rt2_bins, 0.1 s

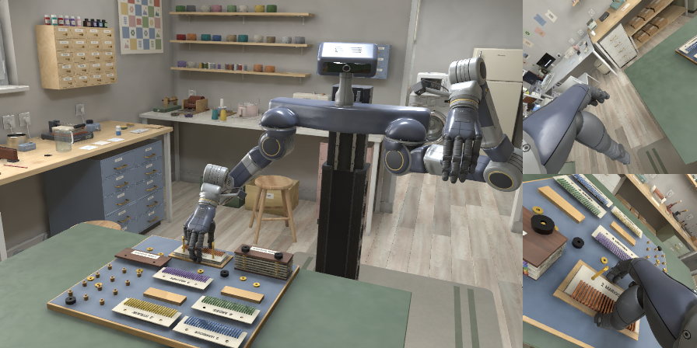R 417 -316 862, 0 0 -100, 100 0 0, 66, tips 15 6 124, 23 87 126, 6 87 125, -10 40 66, -21 39 59. L 443 323 1212, 0 0 -100, -100 0 0, 96, tips 15 12 123, 21 -106 124, 4 -106 125, -13 -107 122, -28 -104 102. Base. Camera 1509 271 1482, -90 -34 -29, -36 93 3

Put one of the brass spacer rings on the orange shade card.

0 128 128 134 128 128 128 78 128 128 128 128 128 128 128 128 128 128 128 128 128 128 128 128 128 128 128 128 128 0 128 128 128 128 128 128 128 128 128 128 128 128 128 128 128 128 128 128
